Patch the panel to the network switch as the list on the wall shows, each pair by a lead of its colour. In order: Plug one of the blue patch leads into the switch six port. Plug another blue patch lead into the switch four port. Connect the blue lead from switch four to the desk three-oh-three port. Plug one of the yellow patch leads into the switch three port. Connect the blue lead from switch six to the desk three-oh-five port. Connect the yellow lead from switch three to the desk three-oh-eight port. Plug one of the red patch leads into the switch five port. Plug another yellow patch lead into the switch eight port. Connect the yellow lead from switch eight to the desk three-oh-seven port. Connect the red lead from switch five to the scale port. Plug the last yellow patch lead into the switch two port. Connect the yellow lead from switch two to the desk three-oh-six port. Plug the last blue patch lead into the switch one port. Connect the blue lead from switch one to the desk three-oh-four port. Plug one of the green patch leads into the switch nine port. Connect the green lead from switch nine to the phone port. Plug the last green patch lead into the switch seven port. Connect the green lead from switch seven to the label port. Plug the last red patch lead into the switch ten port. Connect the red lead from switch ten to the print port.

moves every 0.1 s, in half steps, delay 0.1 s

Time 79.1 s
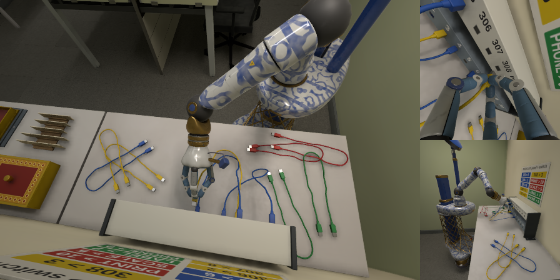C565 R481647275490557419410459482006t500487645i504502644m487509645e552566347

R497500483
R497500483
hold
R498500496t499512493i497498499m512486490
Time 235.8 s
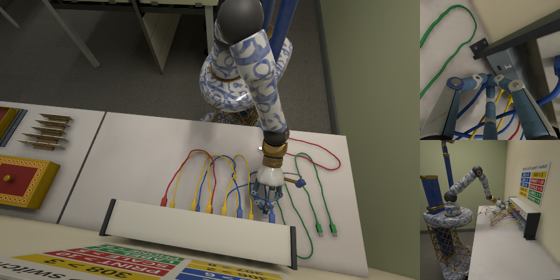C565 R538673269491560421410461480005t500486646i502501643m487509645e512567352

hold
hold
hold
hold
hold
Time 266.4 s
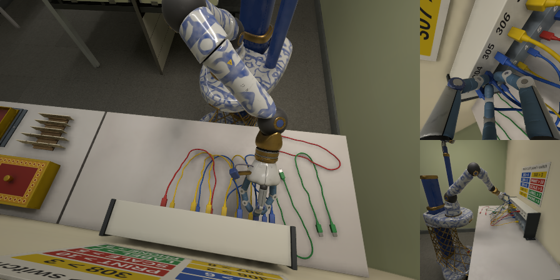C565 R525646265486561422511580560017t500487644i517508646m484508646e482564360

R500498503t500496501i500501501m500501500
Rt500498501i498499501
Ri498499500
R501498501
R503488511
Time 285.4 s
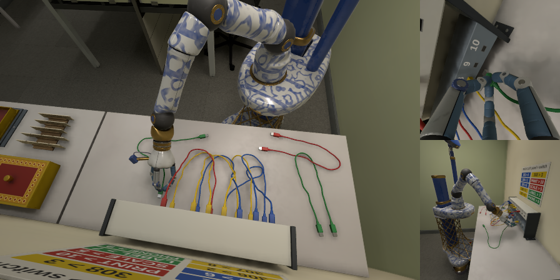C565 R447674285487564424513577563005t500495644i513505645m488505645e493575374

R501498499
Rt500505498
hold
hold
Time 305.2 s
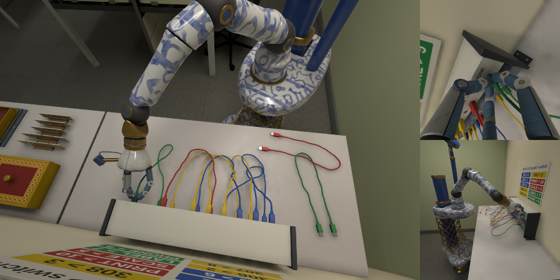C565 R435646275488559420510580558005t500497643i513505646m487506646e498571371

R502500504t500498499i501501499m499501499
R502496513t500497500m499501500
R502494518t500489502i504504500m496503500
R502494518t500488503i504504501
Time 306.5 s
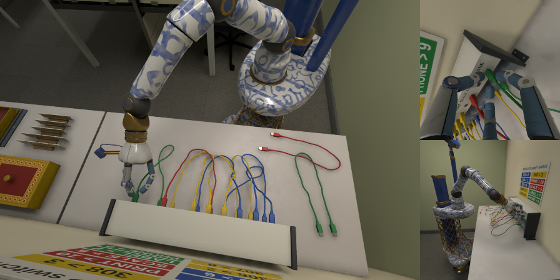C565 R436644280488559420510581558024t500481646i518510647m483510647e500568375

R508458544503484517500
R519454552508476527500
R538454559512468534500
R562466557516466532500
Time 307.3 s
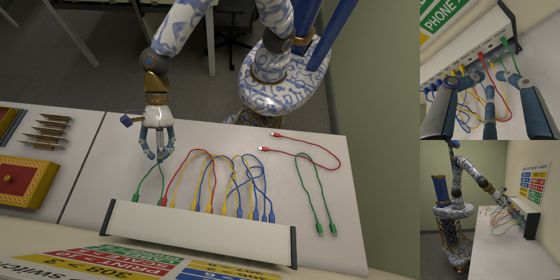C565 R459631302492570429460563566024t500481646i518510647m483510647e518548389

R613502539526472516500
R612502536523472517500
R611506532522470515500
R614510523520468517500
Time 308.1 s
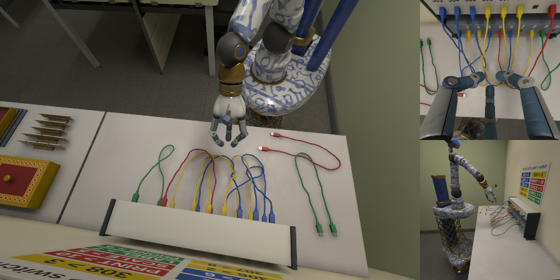C565 R509635313497585448419528551024t500481646i518510647m483510647e549537402

R610532472500466517500
R605536462496466516500
R599538454493468516500
R594540443489468517500
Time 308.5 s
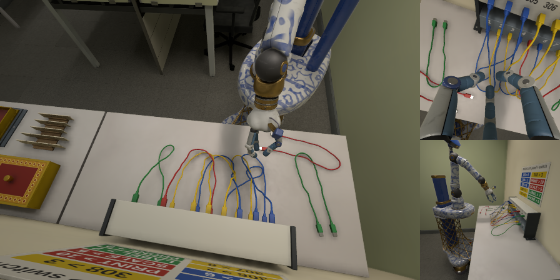C565 R536644305499585447404515525024t500481646i518510647m483510647e551538398

R591542437485470516500
R586544433485472516500
R588544429482472516500
R586544428481474517500e508534405
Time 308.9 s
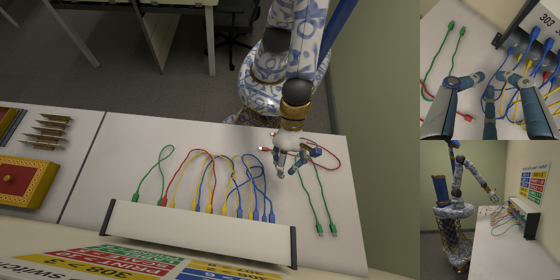C565 R553652292501579439400505504024t500481646i518510647m483510647e549540386

R581544428481474517500e522540405
R581546428482474519500e526548406
R578550428481476520500
R568552435482476522500
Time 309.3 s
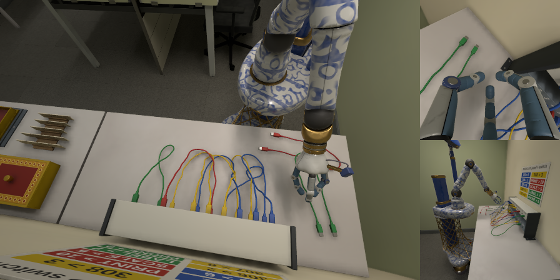C565 R571662276504571429402490485024t500481646i518510647m483510647e553549366

R557554444485476522500
R537560453489474523500
R519566463492474526500
R507558476495478523500
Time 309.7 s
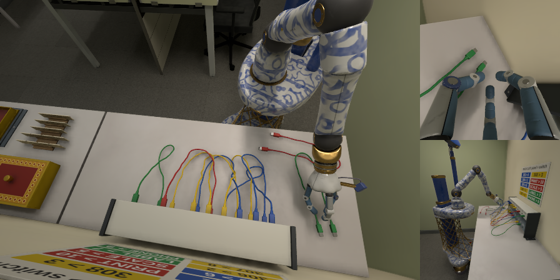C565 R582675264506565424410471468024t500481646i518510647m483510647e560562349

R500542486499486516500
R496524493500492508500
hold
hold
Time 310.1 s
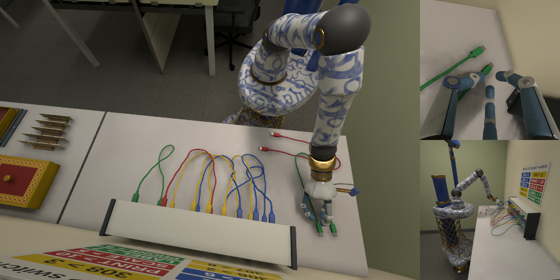C565 R583683262507565424417462459024t500481646i518510647m483510647e562569343

hold
R504510484500502500500
R509520470500504500500
R509522473
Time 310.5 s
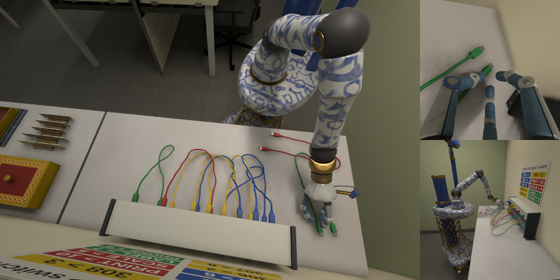C565 R584685258506565424416462461024t500481646i518510647m483510647e563573340

R507520481497502500500
R503520489
R501518493
R500512497
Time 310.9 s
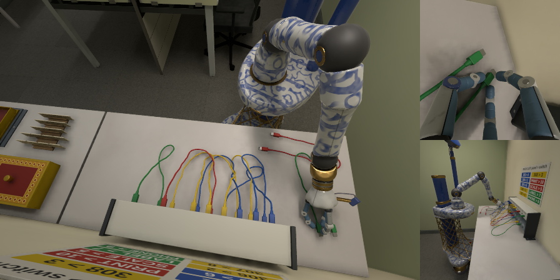C565 R585689255505564423416461462022t500482645i518510647m484510647e564576338

Rt500499502i497498500m502497500
Rt500501502i496497500m503496500
Rt500501502i495497500m503496500
Rt500496502i495497500m499499500
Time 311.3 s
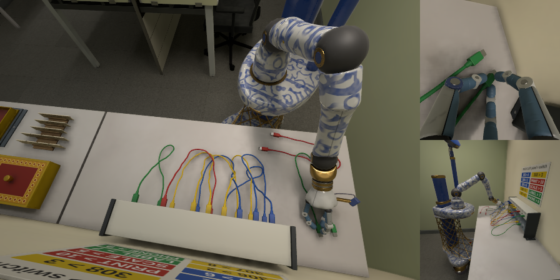C565 R585689255506563423416461462016t500486645i515509647m486510647e564577337

Rt500495501i495497499
Ri495497499
Ri495498500
Ri496498500
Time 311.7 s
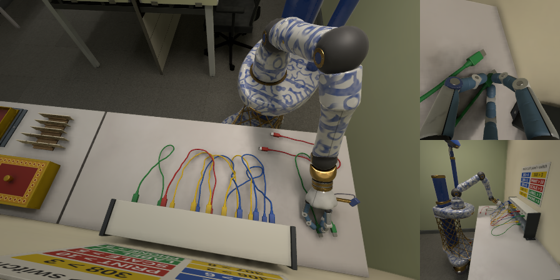C565 R585689255506563423416461462012t500485645i509505646m486511647e564577337

Ri496498500
Ri496497500
Rt500500501i496498498m504495498
Rt500503499i492495494m508493495
R499506499503500500500t500506497i488493491m512491493
R497498500m511492494
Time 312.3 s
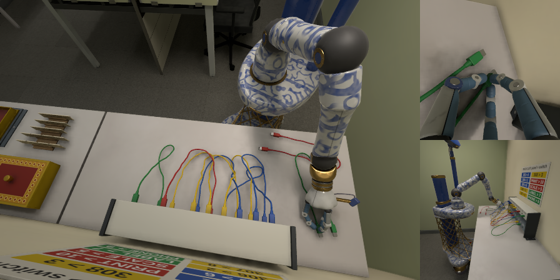C565 R585689255506563423416461462009t500486645i507504646m487509646e564577337

R499488501
R501478501i491495495
R500472500t500506498i496498498m508494496
R499474501t500505499i499500500m506495497
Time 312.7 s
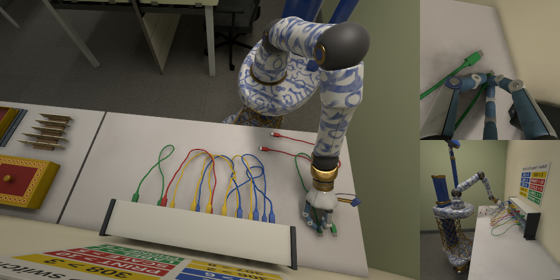C565 R585687255506564423416462462006t500485645i503501644m488508646e564575339

R500480500t500505498
R500490500
Rm506494496
hold
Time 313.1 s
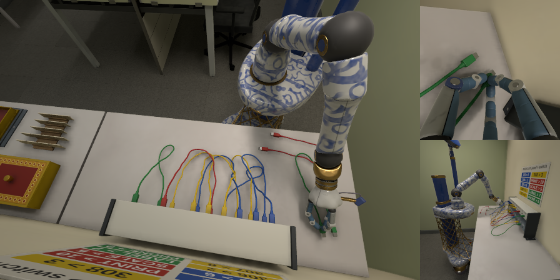C565 R585683255506564424416462462007t500485645i504502645m488509646e564572341

hold
R504476496t500508496i496497497m509492494
R508450491500498500500t500509496i495496497m510491494
R510438501501498499500
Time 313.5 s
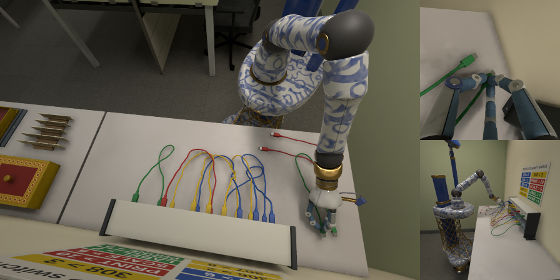C565 R585681254506564424416462462006t500485645i503502645m488509646e565571342

R513430512504500498500m510491493
R517416522508500497500
R523404528511500497500t500510495i494496496m512489492
R523400531514500497500t500512494i492495495m513488491
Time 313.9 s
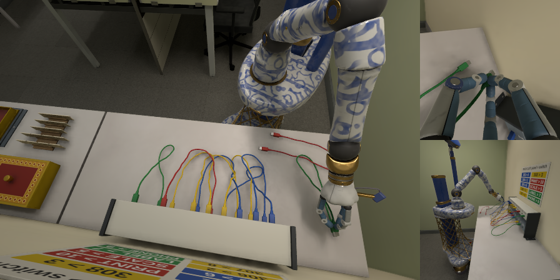C565 R589662257507567426416465459006t500485645i503501644m488508646e569556357

R526398531514500497500t499513492i491494493m515487489
R527394529513500495500i491494494
R527394529513502495500i492494494e563480585
R526394531514502497500t499513493e538484573
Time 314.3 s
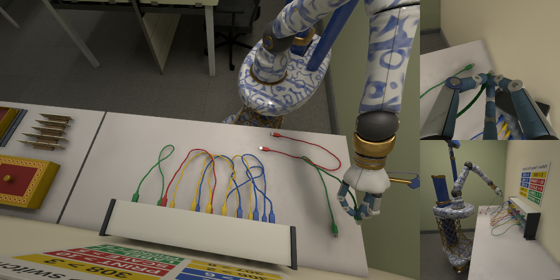C565 R595639264511574433415472455005t500486644i503501644m488508646e583548377

R523396531513502498500e521486559
R525394529513502498500e508486549
R525396529514502500500t499513493i493495495m515487489e499488535
R523396531514500500500e496490527
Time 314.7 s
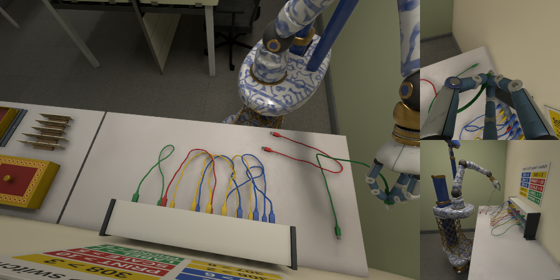C565 R600619271512579440414478454005t500486644i503501644m488508646e585546386

R523396531513500498500
R525396529513502498500
R525396529514502500500
R525396529513502501500t499514493i494495496m514486489
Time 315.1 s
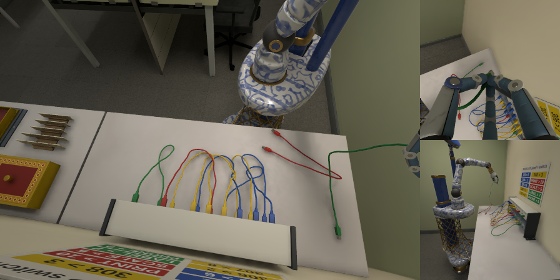C565 R605597278513584448414484452005t500486644i503501644m488508646e584544391

R520396531513502501500
R509396534514502500500
R495398537513502501500
R474406539511502503500
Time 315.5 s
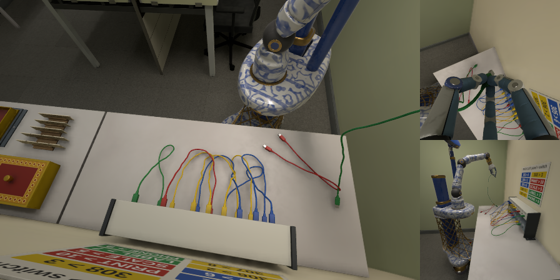C565 R609571286512590457413489452005t500486645i503501644m488508646e584545385

R453418541511504503500t499514492i495495497
R430436541509504503500
R412454537506504503500
R400472535t499515492m515485489e464482523
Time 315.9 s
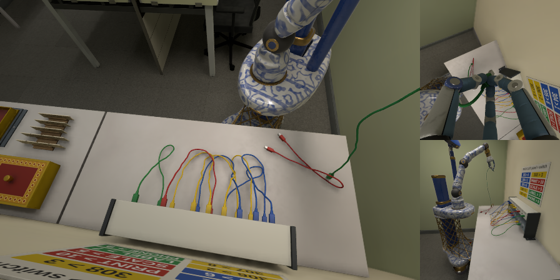C565 R599555294510592463412490453005t500486645i503501644m488508646e580545383

R395488529503502503500e460480533
R393496528502504504500t499513493i497497498m513486490
R392500526502504504500t499515492i496496497m515485489
R393502525502502504500t499515492
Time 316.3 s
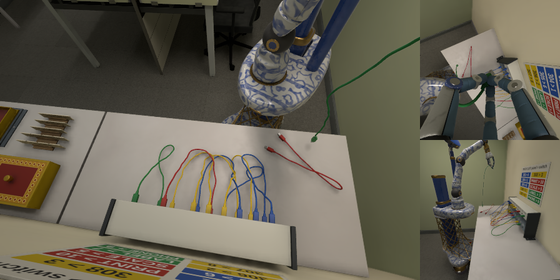C565 R577551301508593464411490455005t500486645i503501645m488508646e569540391

R396502525502504504500t499515491m515485488
R396502525t499515492
R393502525499504504500
R393502525t499512493i498498498m512486490
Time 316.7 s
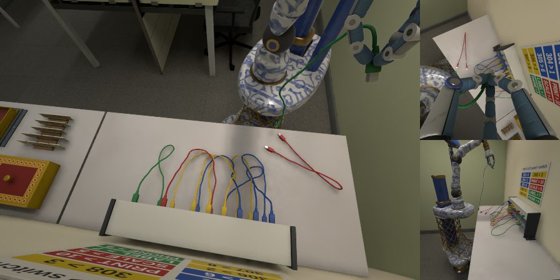C565 R553552307506593464411489457005t500486644i503501645m488508646e558538397

R394502526502502504500t499513493i497497498m514485489
R394502523502504504500t499515492i496496497m515484488
R397504523t499515491
R394512523499502504500t499512493i497498498m512486490
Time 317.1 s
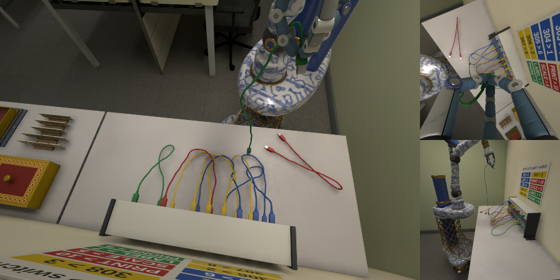C565 R529553313503593464410487459005t500486644i503501644m488508646e553537399

R397522520497504506500t499509495i499499499m509487492e505502477
R401534516496504504500t499511494i498498499m511486491
R407550510493504504500t499513493i496497498m513485490
R415566507489504503500t499515492i494496497m515484488
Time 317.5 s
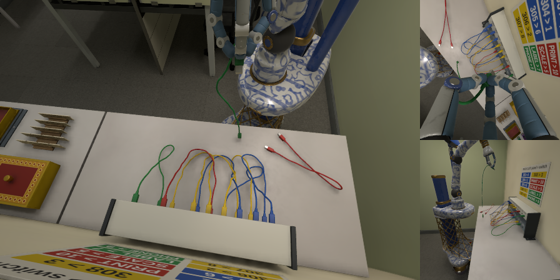C565 R506558317500592462409484461006t500485644i503501644m488507646e554538395

R428580503486504503500t499515492i495496497
R443592495485504505500t499515492
R457600487485504505500t499515492e467498554
R471602484485502505500e477500539
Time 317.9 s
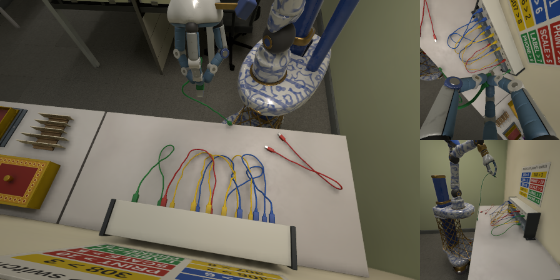C565 R490575318497588453409479465005t500485644i503501644m488507646e548537403

R483606481482502505500e484502526
R490606479482502505500t499514492i496497497e500500497
R492606479483502503500e533500443
R491606478483502503500e546506406
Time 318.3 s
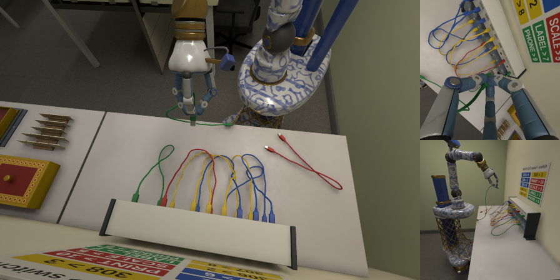C565 R484599314494581442409472470005t500485644i503501644m488507646e546537407

R487608479482504505500t499515492i497497498e526514403
R484612482482504505500e501520409
R487612482483502503500t499514493e485528408
R490610479483502503500t499514493e475538401
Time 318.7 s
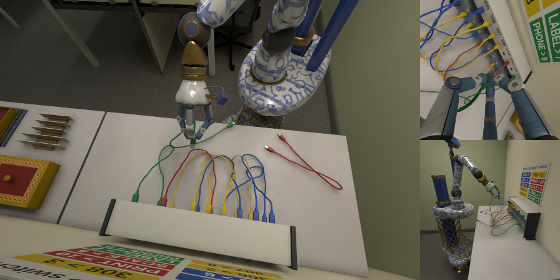C565 R481622310491572432409466476005t500486644i503501644m488507646e551540386

R491608478483502503500t499514492e470548399
R491598475485502505500e465556403
R491586466485502505500e467562410
R492574459486502503500
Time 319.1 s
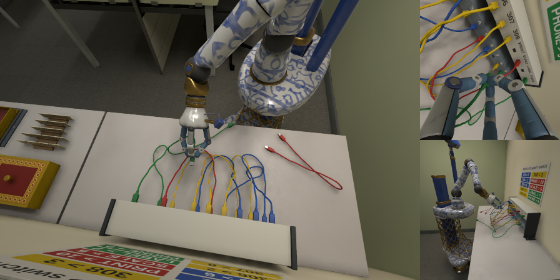C565 R478645305488563424410461482005t500485644i503501644m488507646e544550365

R493560449487500502500
R495546439490500502500t499514493
R496538432492500500500
R497534434
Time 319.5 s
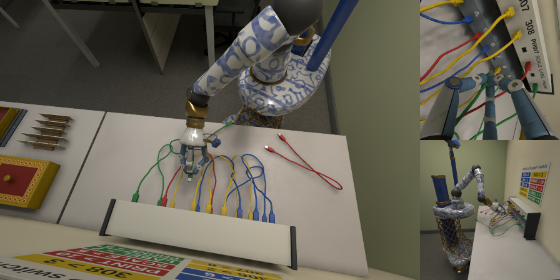C565 R475658295485556419411457487005t500486644i503501644m488507646e539563350

R499534441494500500500t499514492m515483487
R499538452t500512494i486493489m517490489
R501540462
R501536473
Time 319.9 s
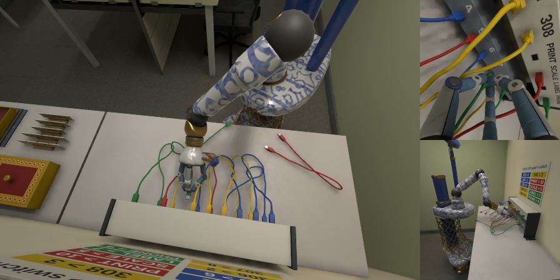C565 R473666283485553417411457488005t500485645i503500644m488508646e536573342

R501528482t500509496i489495493m514491492
R503516491t500507497i492496495m511492493
hold
hold
